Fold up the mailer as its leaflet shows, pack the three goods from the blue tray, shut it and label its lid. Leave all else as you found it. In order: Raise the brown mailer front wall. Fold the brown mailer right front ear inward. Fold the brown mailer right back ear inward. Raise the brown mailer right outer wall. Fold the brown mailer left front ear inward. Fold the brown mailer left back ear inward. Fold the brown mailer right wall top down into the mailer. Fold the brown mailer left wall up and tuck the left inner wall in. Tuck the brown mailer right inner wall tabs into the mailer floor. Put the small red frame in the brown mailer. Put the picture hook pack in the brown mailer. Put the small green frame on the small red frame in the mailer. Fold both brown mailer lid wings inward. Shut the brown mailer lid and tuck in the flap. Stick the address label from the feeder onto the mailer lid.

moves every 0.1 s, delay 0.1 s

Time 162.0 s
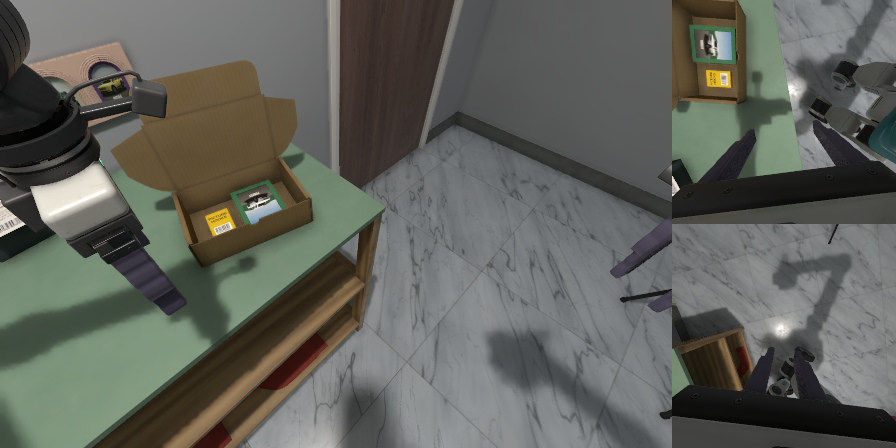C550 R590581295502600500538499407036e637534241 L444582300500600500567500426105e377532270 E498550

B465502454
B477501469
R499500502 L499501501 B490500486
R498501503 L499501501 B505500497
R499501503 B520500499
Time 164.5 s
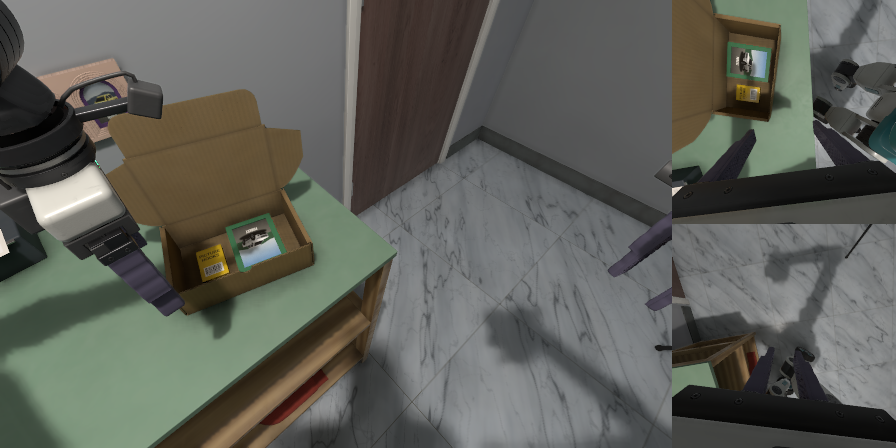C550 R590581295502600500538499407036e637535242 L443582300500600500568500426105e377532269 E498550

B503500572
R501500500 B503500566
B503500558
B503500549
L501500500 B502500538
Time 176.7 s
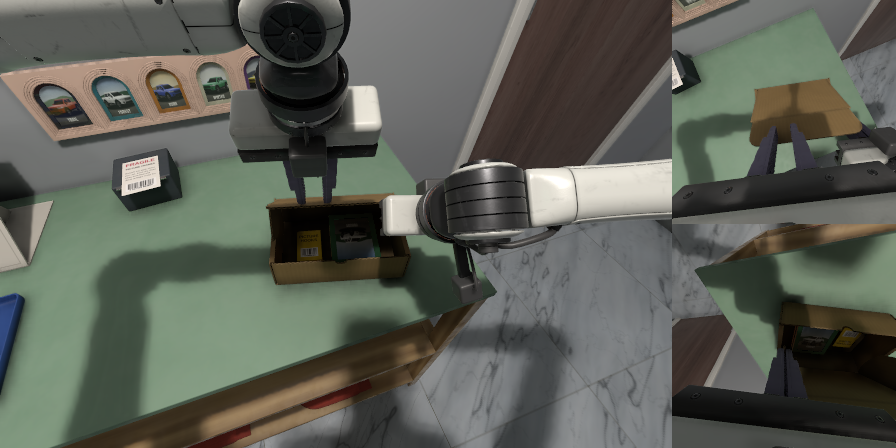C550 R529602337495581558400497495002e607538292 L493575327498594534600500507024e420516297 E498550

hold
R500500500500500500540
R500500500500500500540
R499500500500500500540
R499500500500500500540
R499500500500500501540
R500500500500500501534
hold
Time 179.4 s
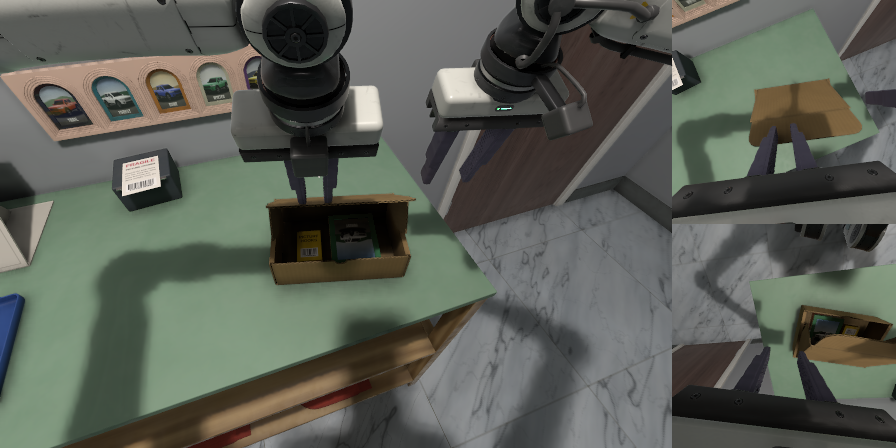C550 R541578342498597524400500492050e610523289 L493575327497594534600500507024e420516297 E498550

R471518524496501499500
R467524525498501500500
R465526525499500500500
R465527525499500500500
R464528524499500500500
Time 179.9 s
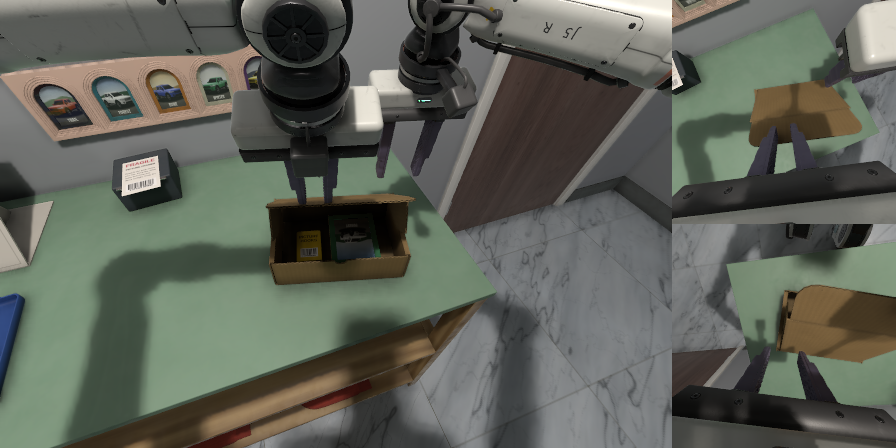C550 R525588355499599515400500492050e589526301 L493575327497594534600500507024e420516297 E498550

R464528522
R464528518500500500500
R465527513
R472521509
R484512505
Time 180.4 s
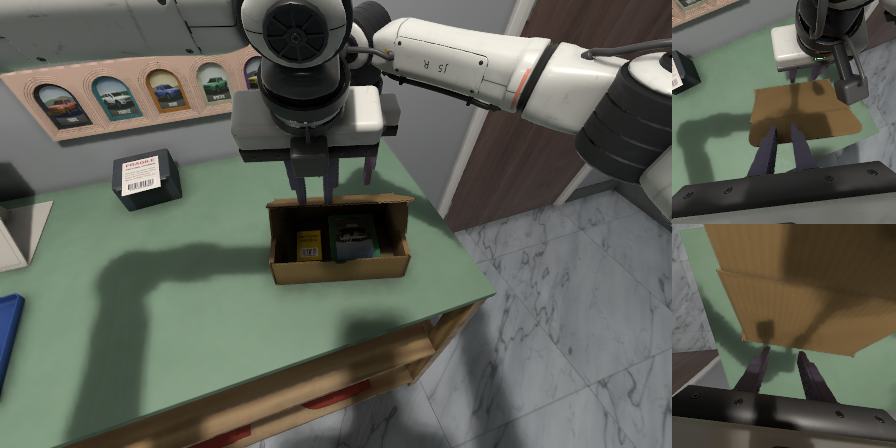C550 R506602364499599512400500492050e565533307 L493575327497594534600500507024e420516297 E498550

R493505502
R498502501
hold
hold
R500504500 L500513490498500500500
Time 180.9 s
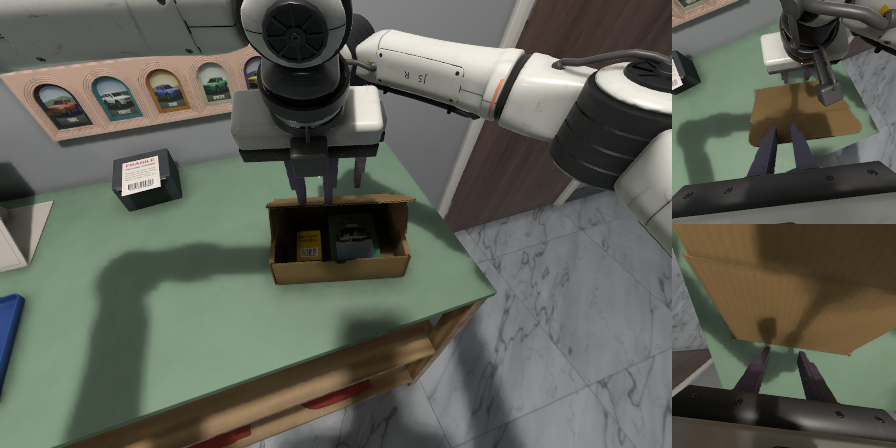C550 R503604365499599513400500492050e560535307 L493575327498594534600500507024e420516297 E498550

R500507500 L501527480496500500500
R500508500 L502537477494500500500
R500508500 L502541479493500499500
R500511500 L502544482492500499500e498521503
R500513500 L501545486491500499500
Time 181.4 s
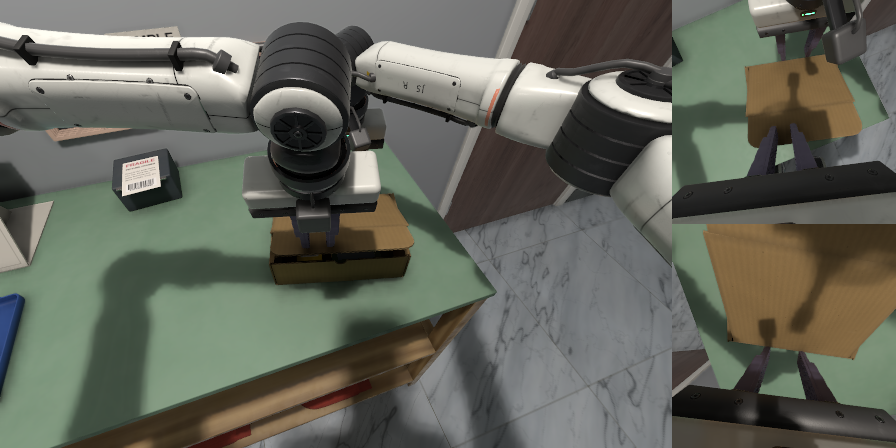C550 R503608365499599514400500492050e560537307 L494591317498597525600500508024e420523299 E498550

R500514500 L500543490491500500500
R500514500 L500539493493500500500
R500514500 L501533493496500499500
L501528491
L501524491
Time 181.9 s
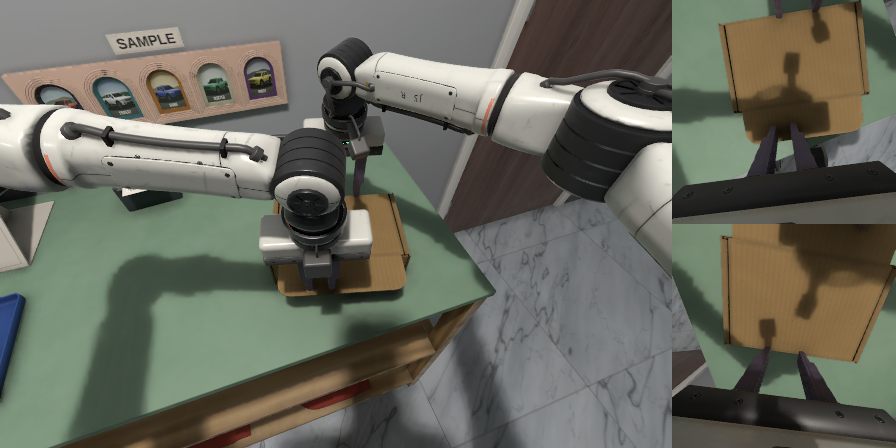C550 R503611366499599514400500492050e560538307 L494612312499599514600500508024e420535300 E498550

L500524490
L500524494
L500522498
L499519502
L499516505e502504500
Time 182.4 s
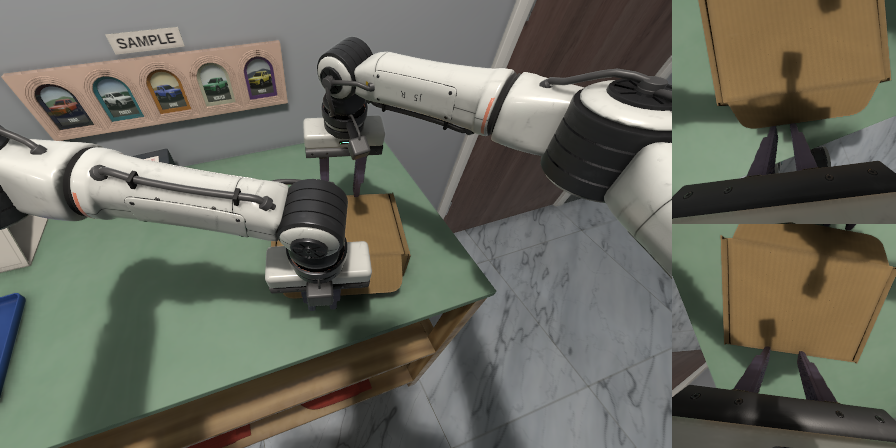C550 R503610366499599514400500492050e560538308 L494623309499599514600500507024e421542300 E498550

L499509511
L498501515
L498490515
L499481513
L499475513
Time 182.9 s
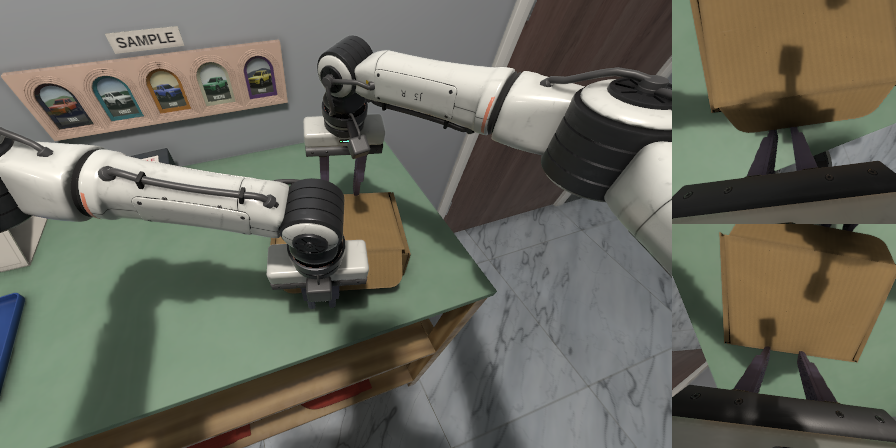C550 R503610366499599515400500492050e560538307 L494624312499599513600500507024e421542300 E498550

L499472516
L498472520
L498475522
L498482524
L498489524
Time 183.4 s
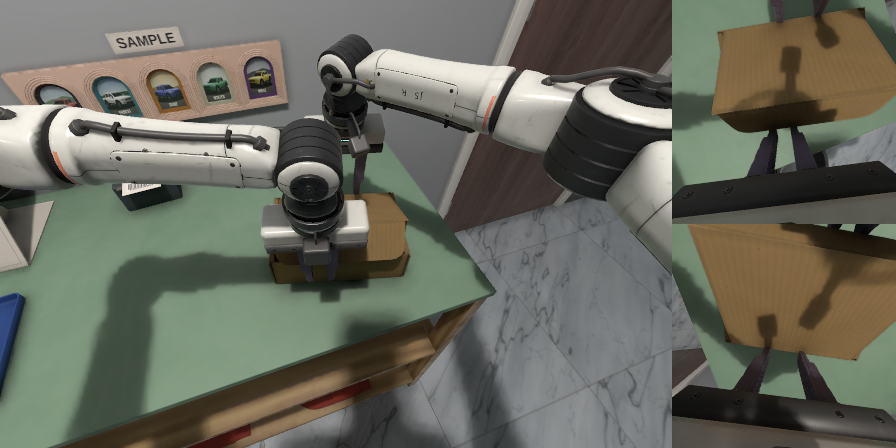C550 R503610367499599515400500492050e560538308 L493611319499599513600500507024e420536300 E498550

L498497521
L499504515
L499509510
L499511506
L499509504
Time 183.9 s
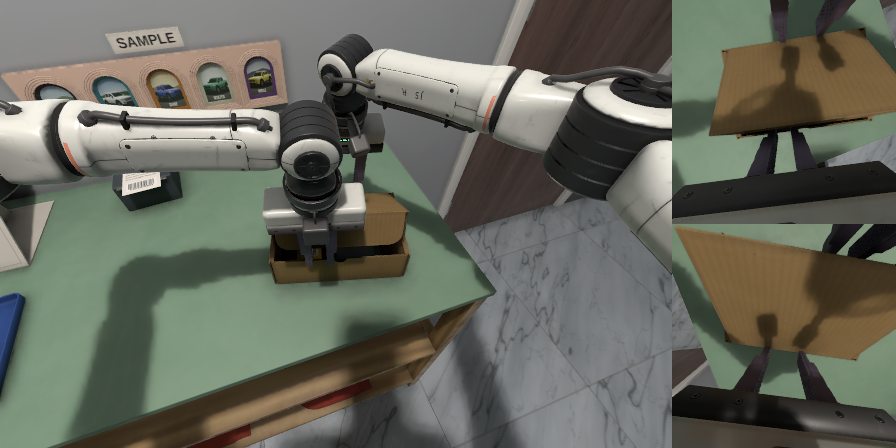C550 R503610367499599515400500492050e560538308 L493611325499599513600500507024e420536301 E498550

hold
L499509504
hold
R501514496
R501499492496500499500
R501482486494500499500
R501473479489499499500
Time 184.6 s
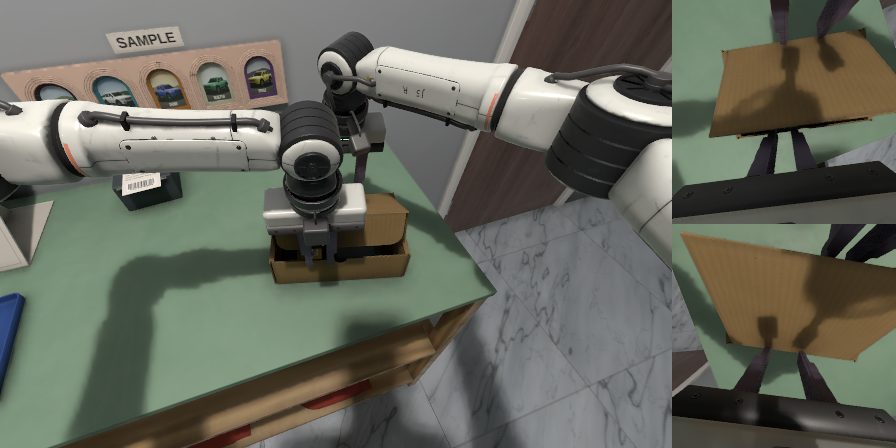C550 R503608364499599512400500493050e560537307 L493611325499599514600500507024e421536300 E498550

R503473476485500499500
R502479473483500499500
R502482474483500499500
R502494478488500499500
R501508482493500499500
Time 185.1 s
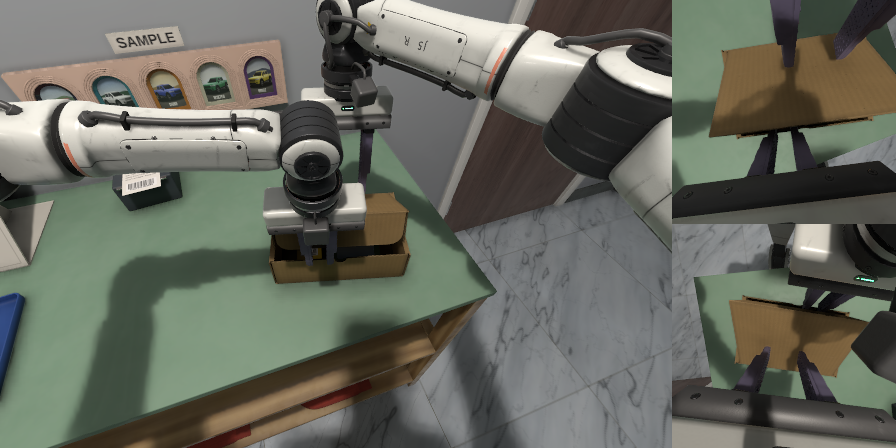C550 R504595351501599486400500492050e557532307 L493611325499599514600500507024e420536300 E498550

R502516487
R501516492
R501518493
R501518494 L499508502
R500512497 L500501497e500497500
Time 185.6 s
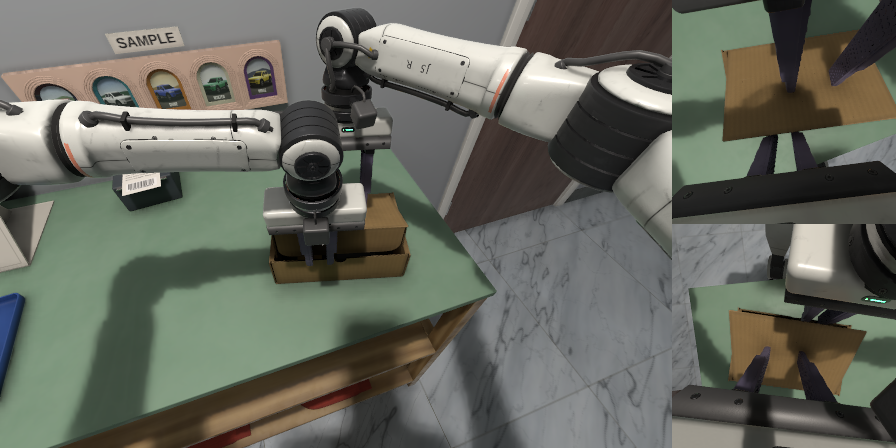C550 R504602344501599483400500492050e560536308 L493611325499599514600500507024e421536300 E498550

R500505500 L500493489e498492500
R500504501 L502485476e497489499
R500505499 L502481468
R501508499 L501488477
R501512498 L500496492
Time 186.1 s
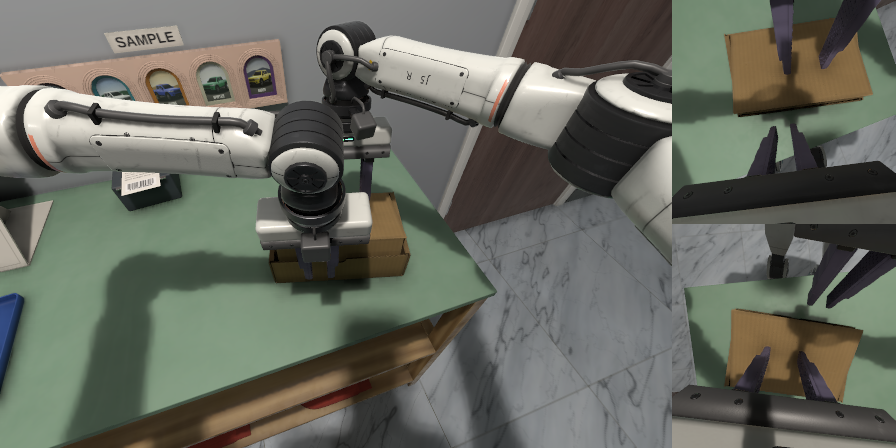C550 R504605343501598482400500492050e561537307 L494605314500599514600499507024e419532300 E498550

R501515498
R500516499
R500514500
R500510500
hold
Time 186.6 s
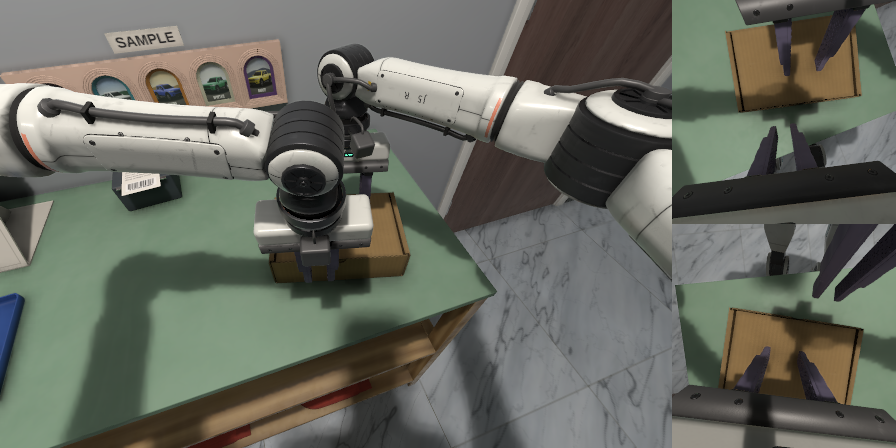C550 R504611342501598483400500492050e562540307 L494605313499599514600500508024e419532300 E498550

R500504500
R500492500
R500480500
R500480500
hold
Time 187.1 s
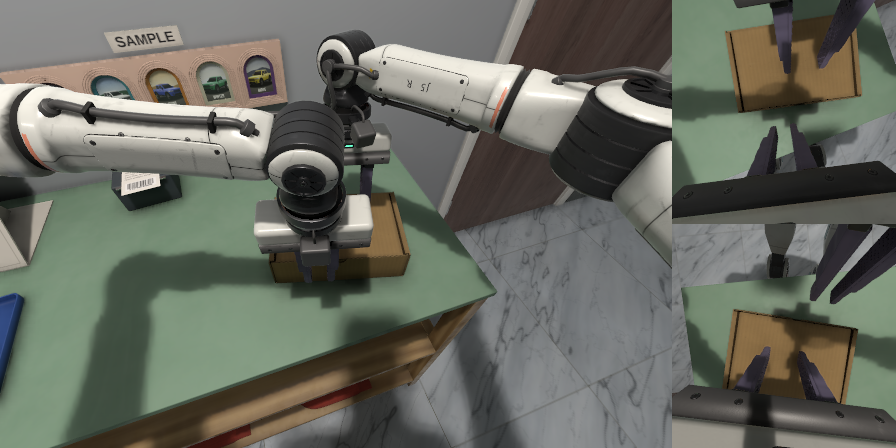C550 R504606342501598483400500492050e562538307 L494605313499599514600500508024e419532299 E498550

hold
hold
hold
R514490498503500500490 L488485505500500500503
R530480495505500501500 L475471508
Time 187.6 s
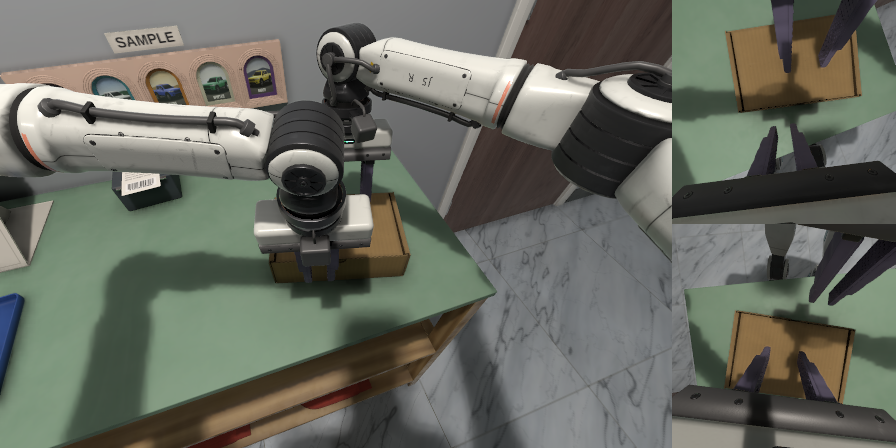C550 R505605342502599483400500492050e562537307 L493605313499599514600500507024e419532299 E498550

R542480492507500501500 L465471503
R547486490508500501500 L459480496
R550489490507500500500 L456486492
R548489491507500500500e550491479 L454488489e459493474
R530493494 L453489488
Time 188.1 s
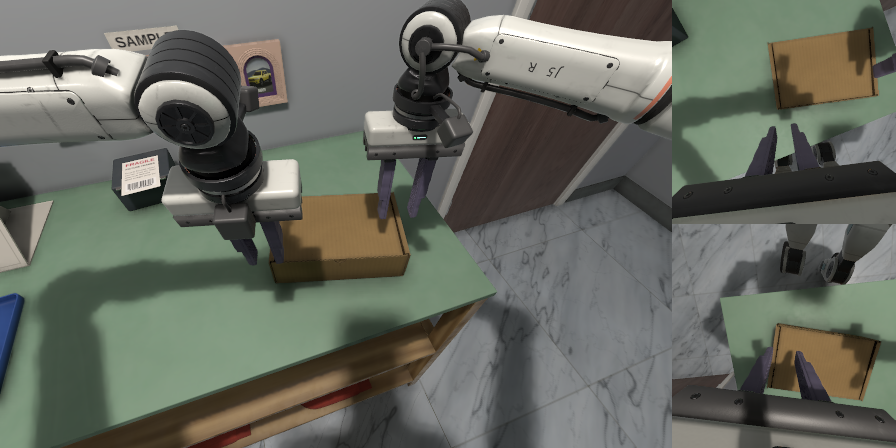C550 R529596338500600498400500492040e590532301 L472592313500599514600499507027e401527291 E498550

R511498497 L453489488
L453490489
L457490490
L473493493
hold
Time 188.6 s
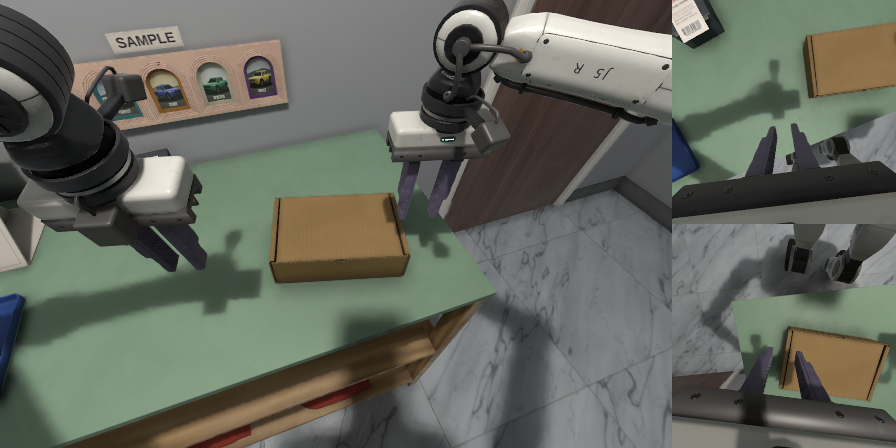C550 R534595337500600500400500492040e598531297 L448586307500599514600499508027e379526272 E498550

hold
hold
hold
L500500502
L501500508502500499500
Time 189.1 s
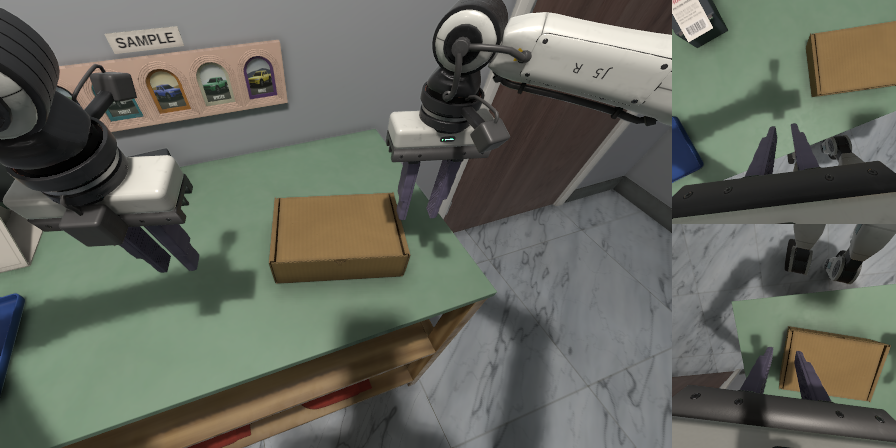C550 R534595337500600499400500492040e598531298 L448586306499599514600500508027e378526270 E498550

L502500517505499496500e498499496
L502499527509499494500e496499493
L501498536512500493500e494502491
L499495545515500492500e491504488
L494492553518500492500e491506487
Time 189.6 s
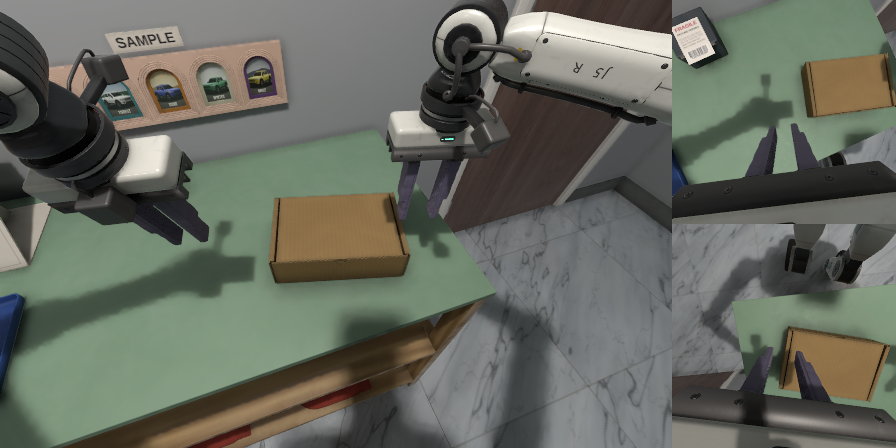C550 R534595337500600500400500492040e598531298 L448585320508596528599489507027e376526268 E498550

L489487558521501494500e491504486
L482482562525502495500e489505482
L474476565528503497500e489505480
L465471563530504501500e489506479
L459467557531505505500e490508479
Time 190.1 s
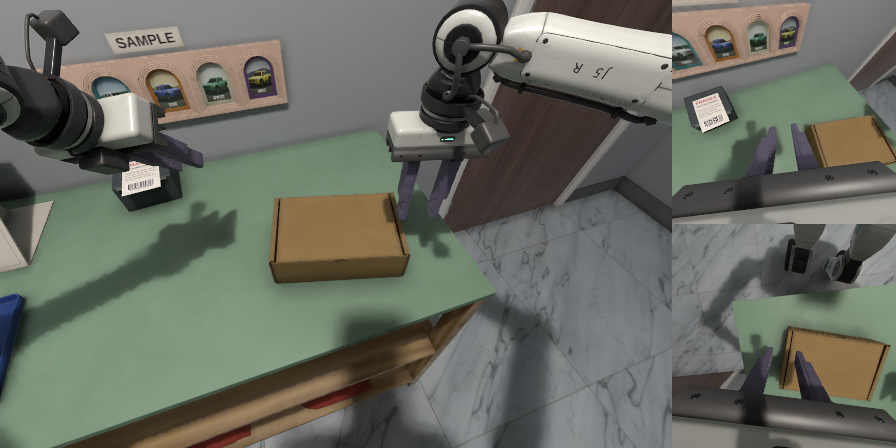C550 R534595337500600500400500492040e598531298 L439576353518574565598480496027e371529260 E498550

L454464549531507509500e489506475
L451464540531508514500e489507474
L450466529530509518500e491507474
L452470517528510521500e492505474
L457476506525511524500
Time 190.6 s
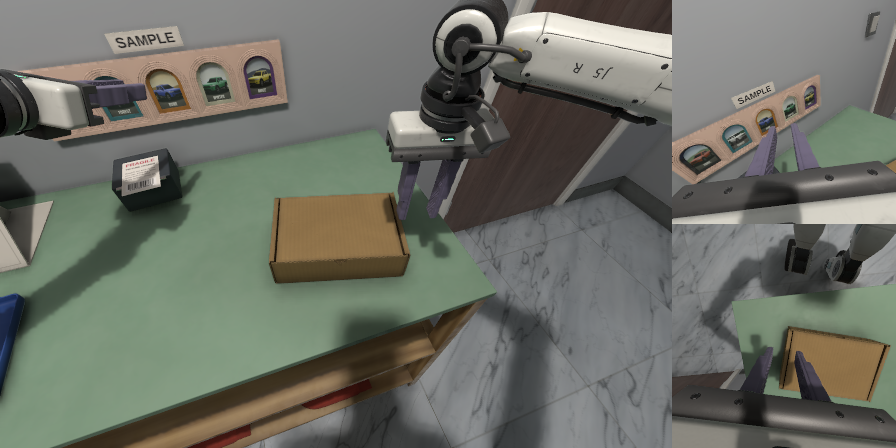C550 R534595337500600499400500492040e598531297 L413558375518533593597511477027e366532248 E498550

L463486496521512526500
L468495488518513527500
L473504482514513527500
L477512477511513527500
L481518474508514526500
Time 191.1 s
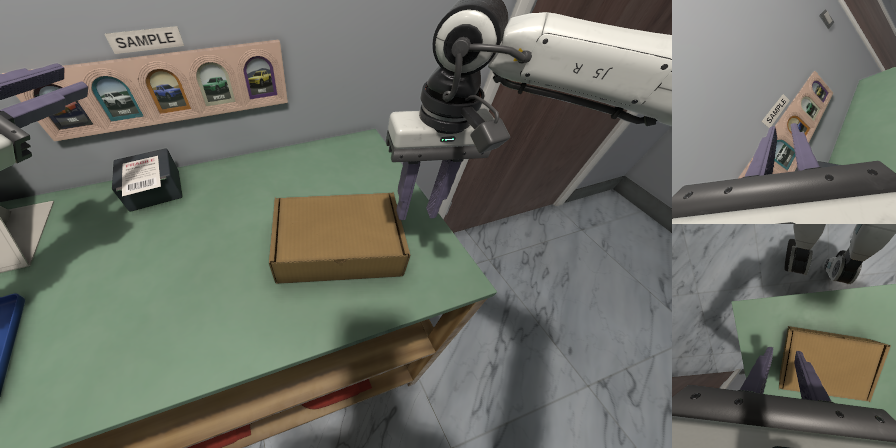C550 R534595337500600499400500492040e598531297 L396555370530513594571563469027e363535234 E498550

L484525471504513523500
L486528470502512520500
L488528471500511518500
L489526473499510515500
L492523477499509512500
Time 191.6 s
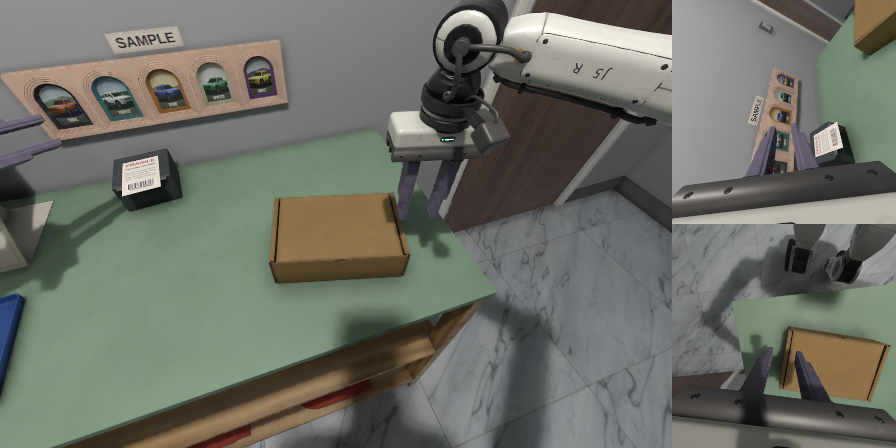C550 R534595337500600499400500492040e598531297 L387569354545523587532586461027e363536223 E498550

L493518482499507509500
L496512488499504506500
L498506493499502503500
L500502498
hold
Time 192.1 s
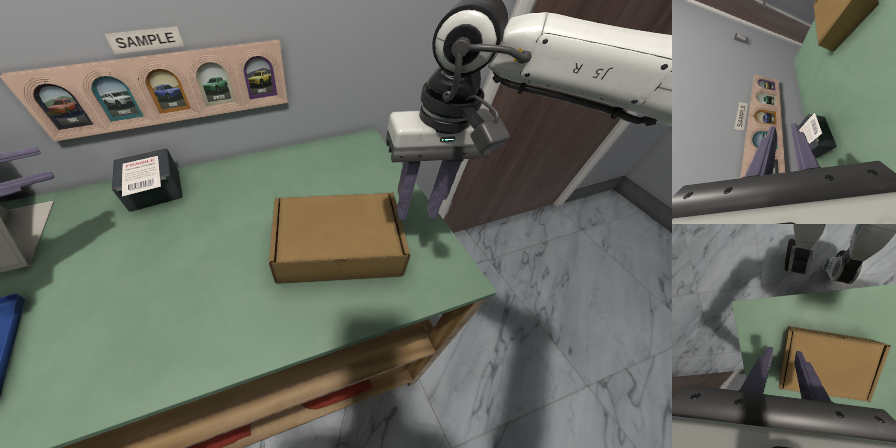C550 R534595337500600499400500492040e598531297 L385576346549530582517589457027e363536219 E498550

hold
L500500500
L502506503
L507522511
L511535518
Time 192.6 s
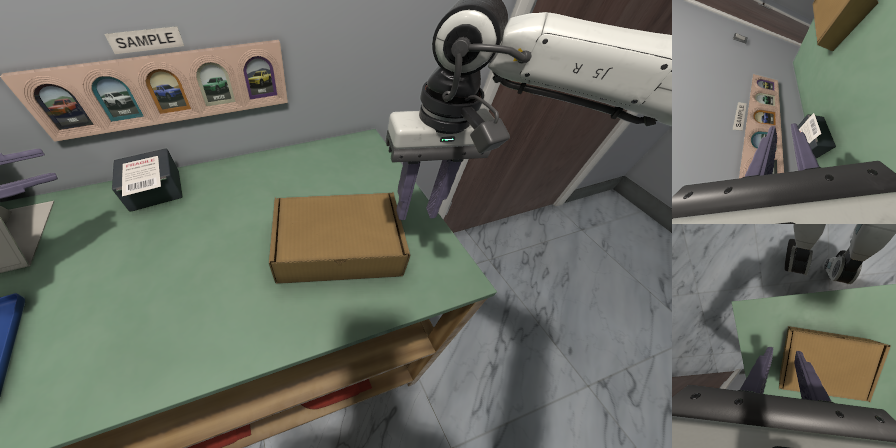C550 R534595337500600500400500492040e598531298 L385578348549530582517589457027e363536220 E498550

L511541520
L510540518
L509538515
L507532512
L504520507
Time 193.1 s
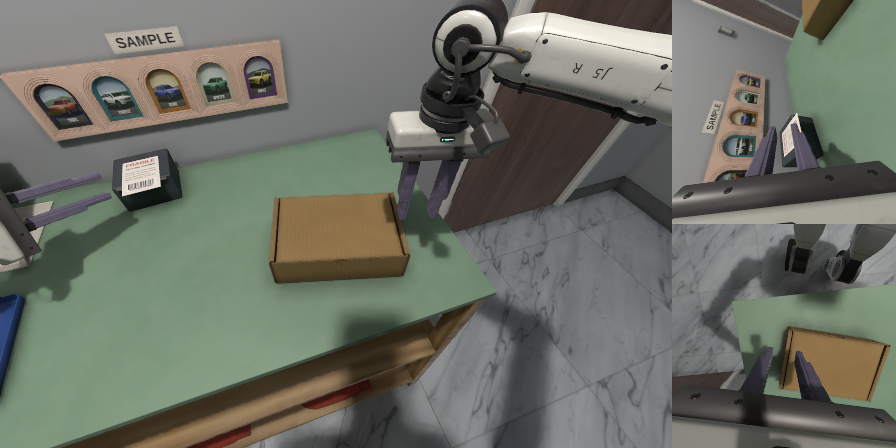C550 R534595337500600500400500492040e598531297 L391599357550530582518589457027e364539237 E498550

L502509503
hold
hold
hold
L500508505500499500500
L502516510500498500500
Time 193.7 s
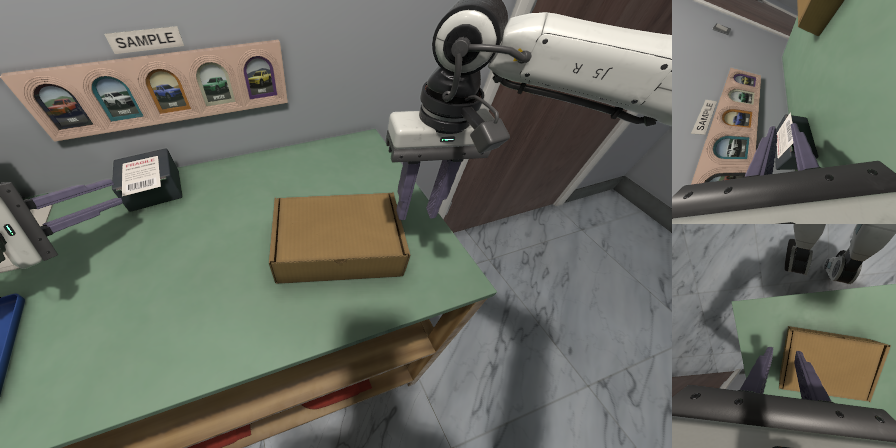C550 R534595337500600499400500492040e598531297 L392603358549530582517589457027e365541241 E498550

L504518513
L505515514500498500500
L508511516
L509508517e507504518
L508505514
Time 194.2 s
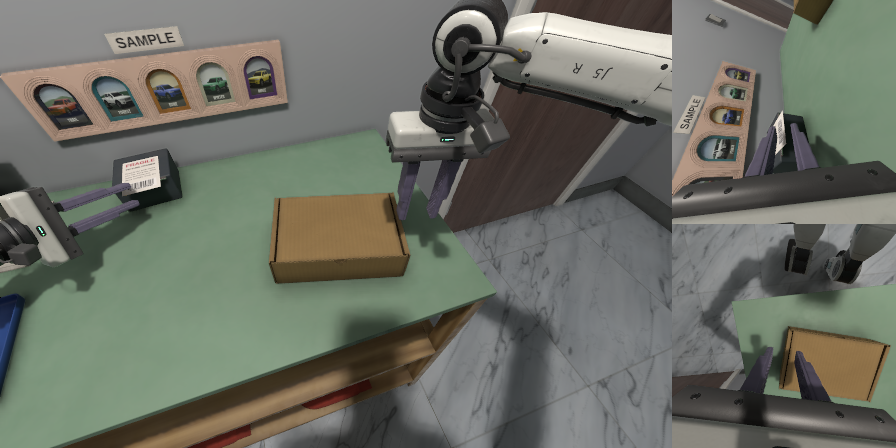C550 R534595337500600500400500492040e598531298 L394611365547529583519589458027e367546249 E498550

L506502510
L502496506
L499489504
L499491502
hold
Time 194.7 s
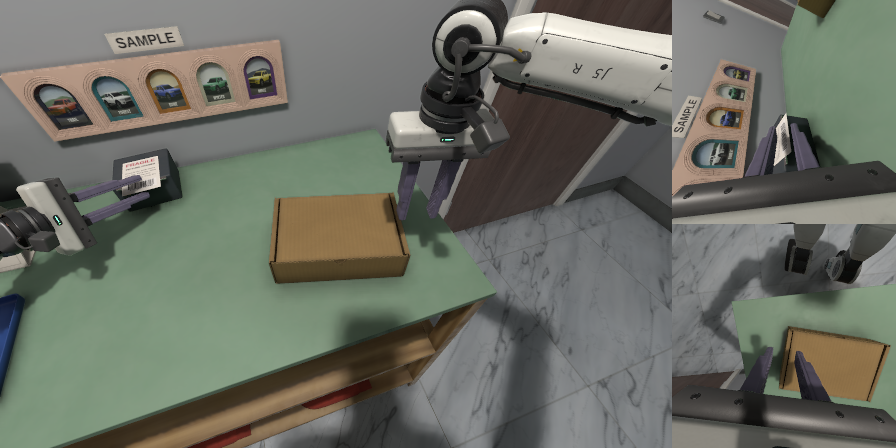C550 R534595337500600499400500492040e598531297 L397610370547530583519589458027e369546253 E498550

L500500500
hold
L500500500500500500473
hold
hold
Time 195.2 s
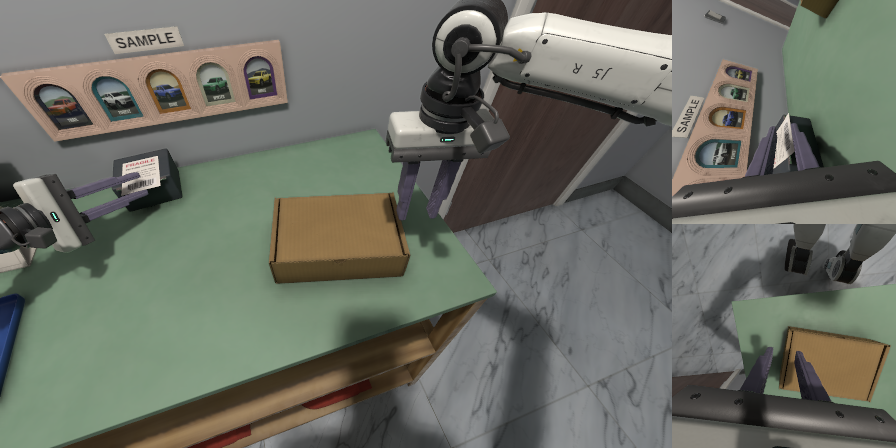C550 R534595337500600499400500492040e598531297 L397609371547530583519589458027e369545253 E498550

hold
hold
hold
hold
hold
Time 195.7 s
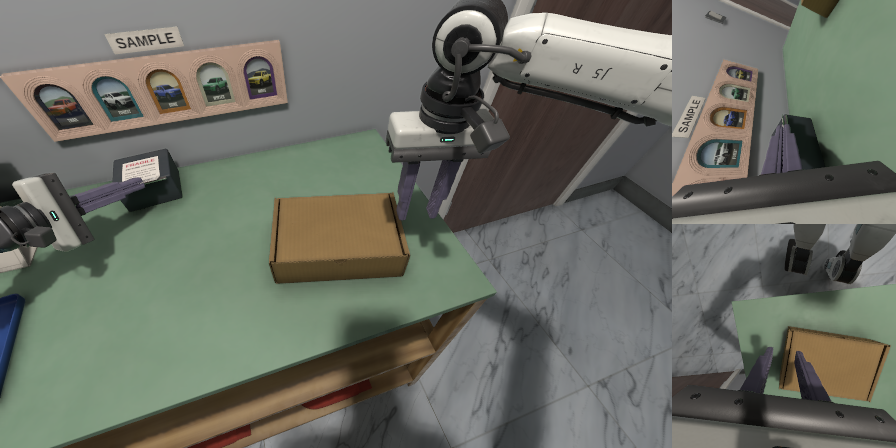C550 R534595337500600499400500492040e598531298 L396608371547529583519589458000e369545253 E498550

L503489492
L507475485
L511463479
L518464475500501500500
L529473477501503500500
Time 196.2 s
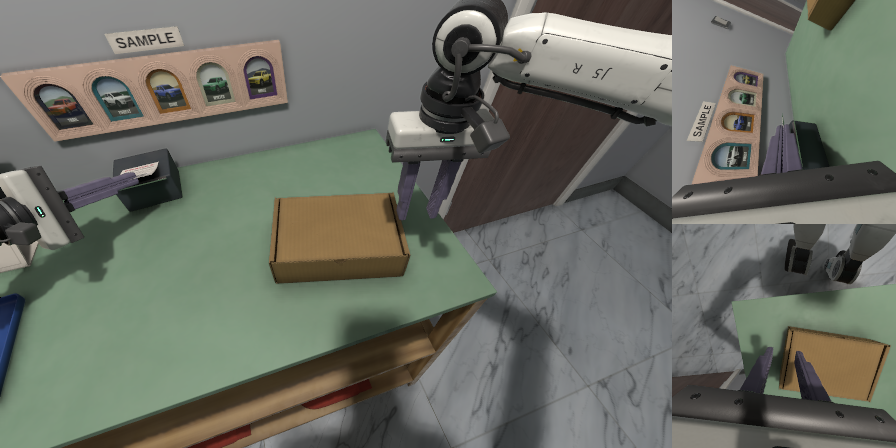C550 R534595337500600499400500492040e598531298 L399599365546530583519589458000e365540245 E498550

L540483482502504500500
L548492486503505500500
L553498488503505500500
L555500488503506500500
L554501488503506501500e503513509
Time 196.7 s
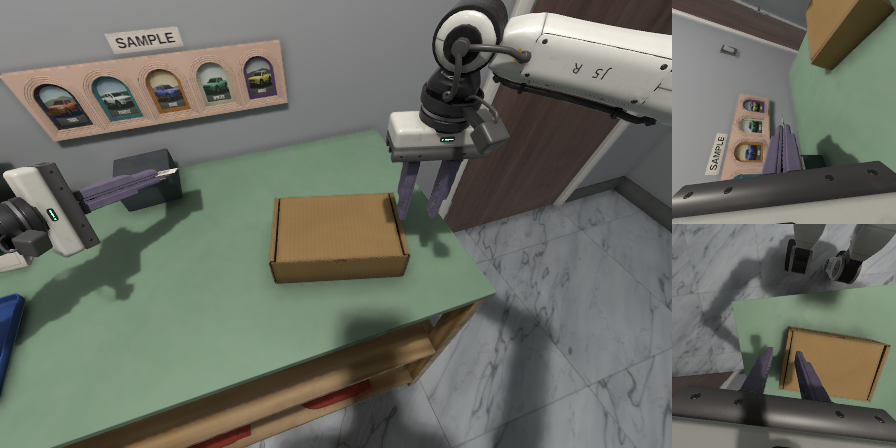C550 R534595337500600499400500492040e598531298 L421591356552527581516590460000e364540237 E498550

L545500491503504501500e503515507
L535500493503503501500e503516505
L531500493502503500500e503515505
L533499493503504500500e504507512
L541499492503504501500e505501520
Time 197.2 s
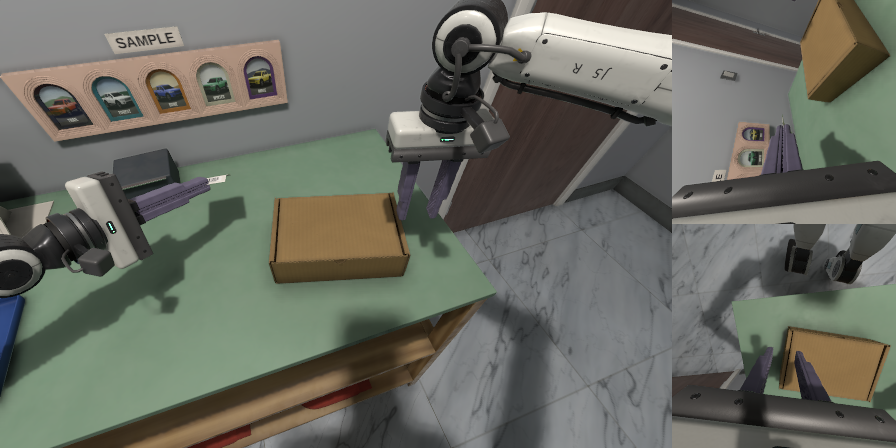C550 R534595337500600499400500492040e598531298 L444591351557524578512592463000e365547240 E498550

L547498491503504501500
L550501489502505501500
L552501488503505501500
L554501488503505501500
L555500488503505501500
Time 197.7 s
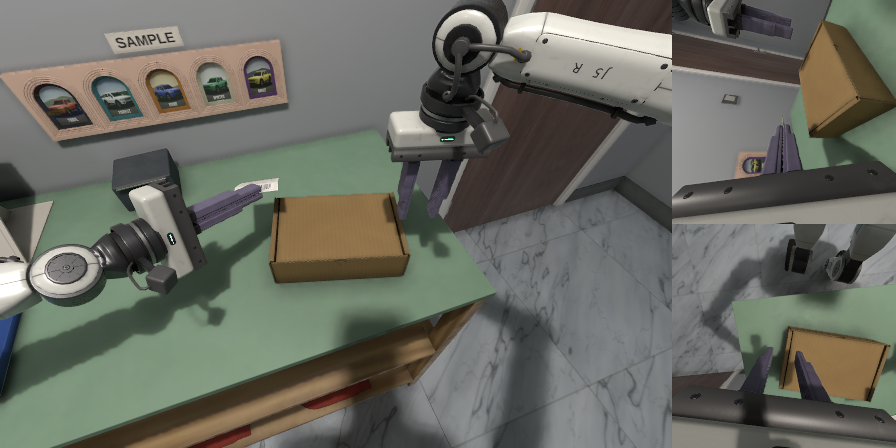C550 R534595337500600499400500492040e598531298 L466590346563521575508594467000e370549254 E498550

L555499488503505501500
L555499488503505501500
L554500488503505501500
L550500489503505501500e533503535
L531500493e523499523
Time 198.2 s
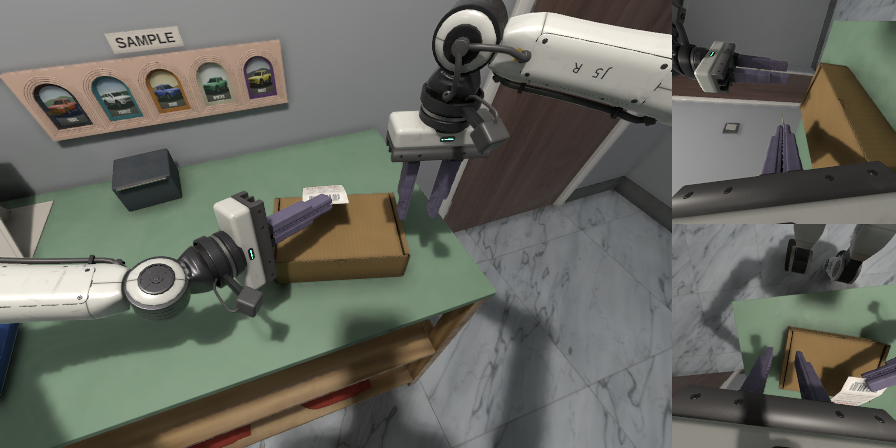C550 R534595337500600499400500492040e598531297 L499590339570517569503596472000e384553275 E498550

L511499498501501500500
hold
L499500500500501500500
hold
hold
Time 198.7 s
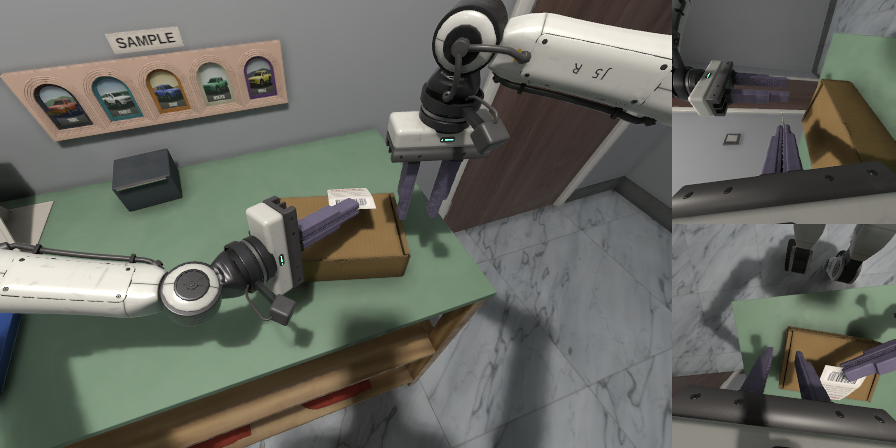C550 R534595337500600499400500492040e598531297 L507590337572517568502597474000e390553281 E498550

L499509497
L498519495
L498522496
R497500502 L500519498
R481501513 L501518497
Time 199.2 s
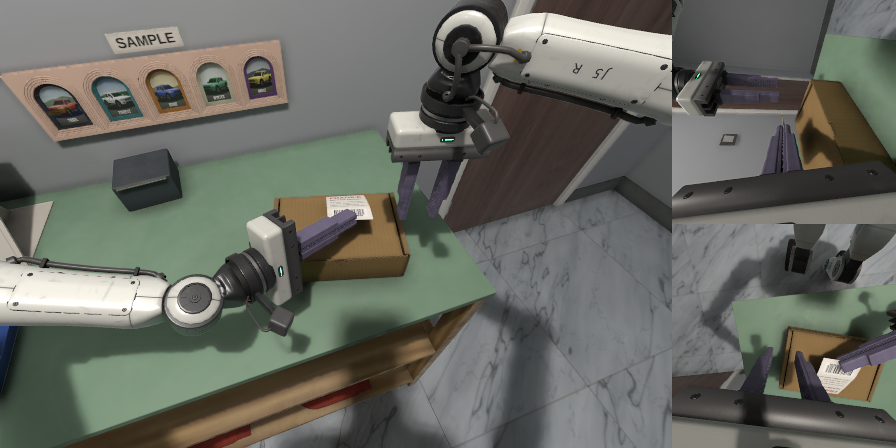C550 R534595337500600499400500492040e598531297 L507597336572517567502597474000e390557279 E498550

R463502524 L501518496
R454502529 L499517496
R454503529501501500500 L500515495
R458506527 L500509497
R463512524
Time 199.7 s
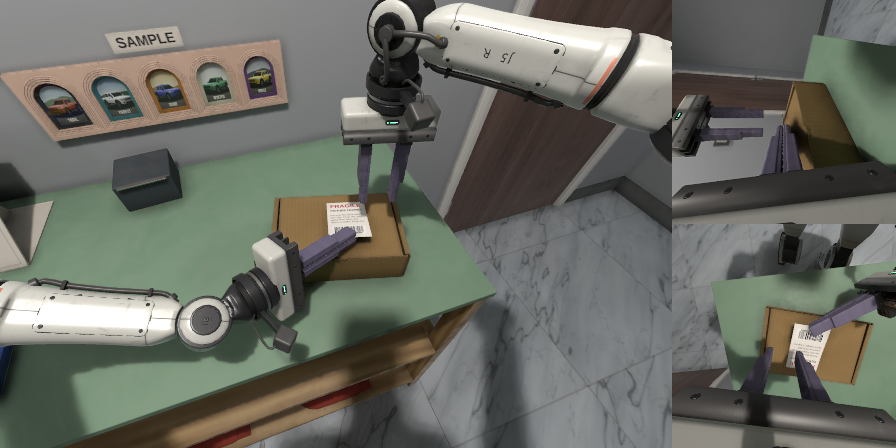C550 R516596348500600499400500493040e577531305 L507606334572516567502597474000e391563278 E498550

R475526516
R489538507
R498536503
R499526501
R499513500
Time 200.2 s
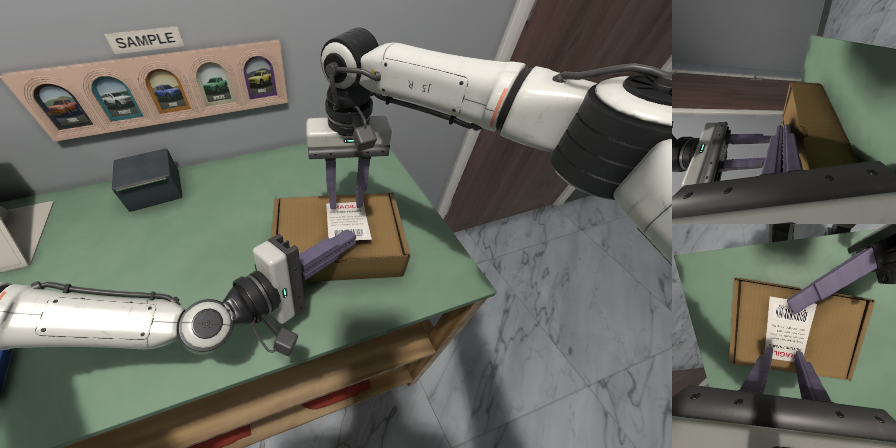C550 R505610355500600499400500493040e562538307 L507607334572517567502597474000e391564277 E498550

R500509500
hold
hold
L500498499500500500513
L500496499
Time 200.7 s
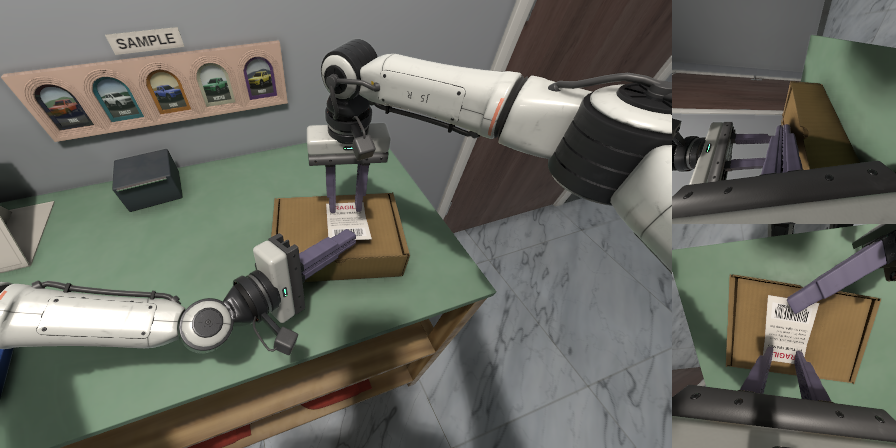C550 R505611356500600501400500493040e562539307 L507607334572517567502597474000e391564278 E498550

hold
hold
hold
hold
hold
L499500500
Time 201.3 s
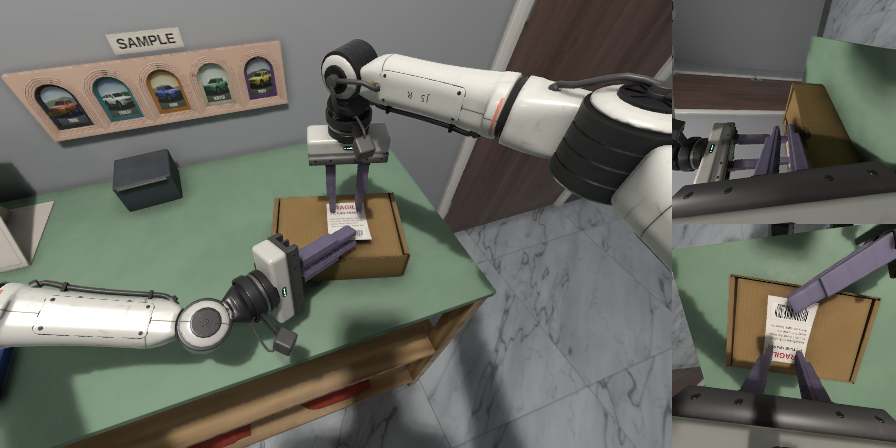C550 R505611356500600501400500493040e562539307 L507605334572517567502597474013e391563278 E498550

L491498493
L482496486
L475493485
L471490488
L465487495
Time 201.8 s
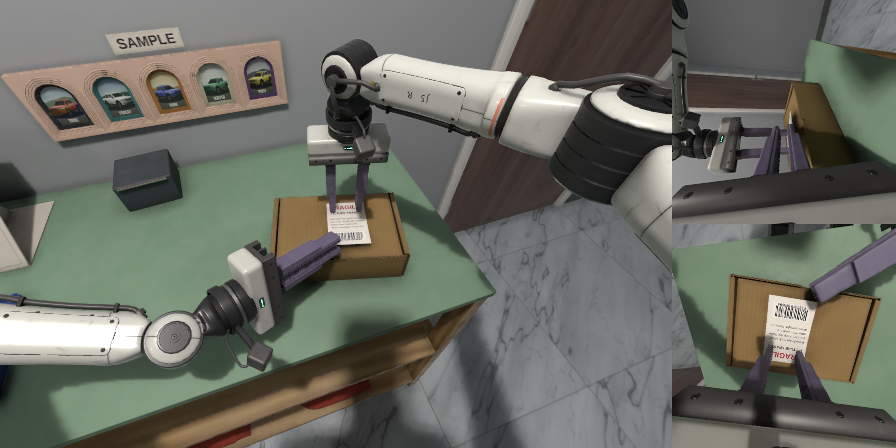C550 R505611356500600501400500493040e562539307 L498603328572517568502597474013e384561273 E498550

R500507499 L459485501
R500498494 L456484503
R501490489 L456483503
R501491484 L456482503
R501501483 L459484501
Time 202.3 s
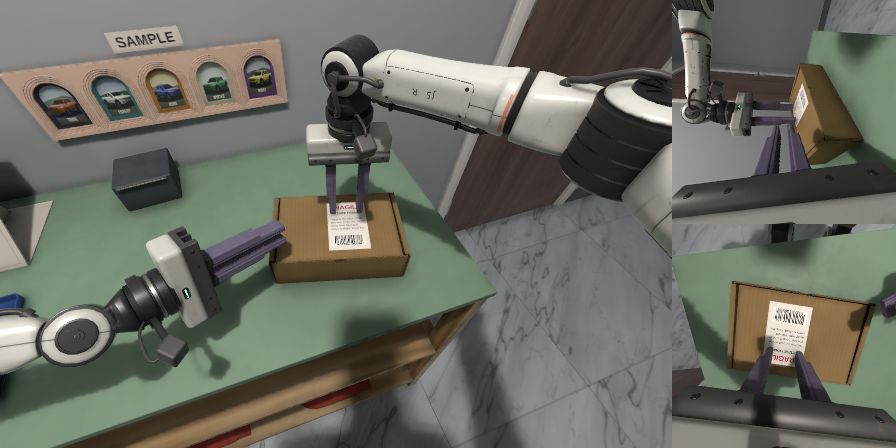C550 R505609353500600500400500493040e564538307 L478595327572517567502597474013e369550252 E498550

R501511489 L474492501
R501512495
R501499494 L500499501
R501489489
R501491485
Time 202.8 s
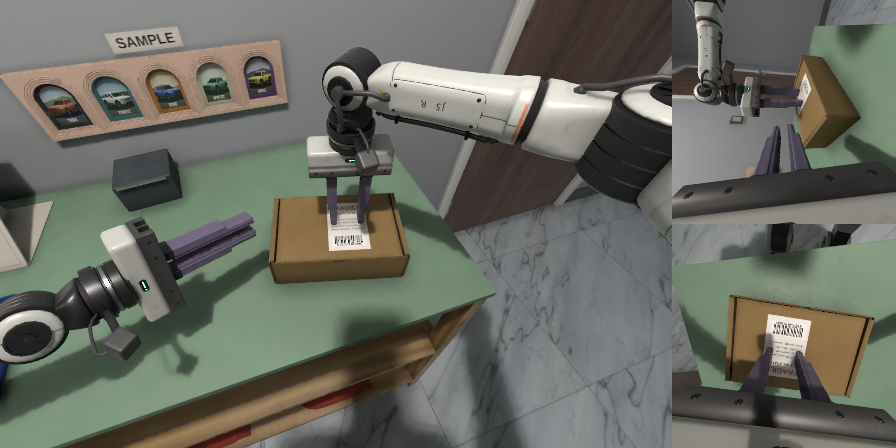C550 R505610347500600500400500493040e568539306 L467591328572517567502597474013e365545242 E498550

R501502483
R501511489
R500512495
R500499494
R501489489
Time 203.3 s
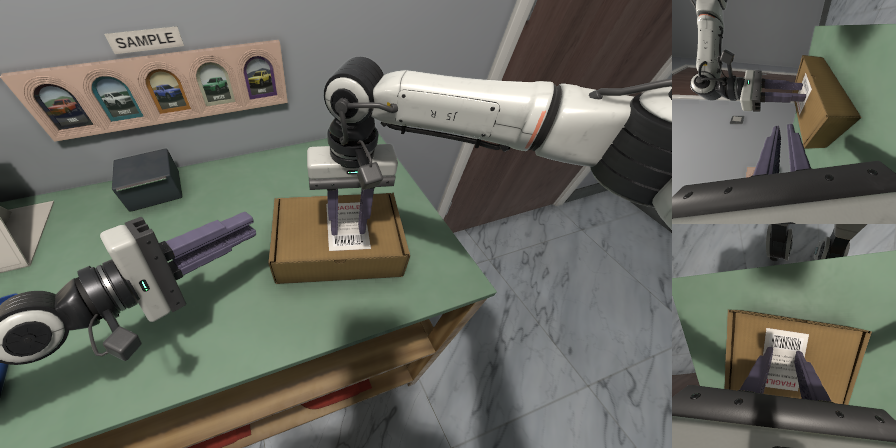C550 R506611341500600500400500493040e572539306 L467591328572517567502597474013e365545242 E498550

R501491485
R501501483
R501511489
R500514497
R500510500
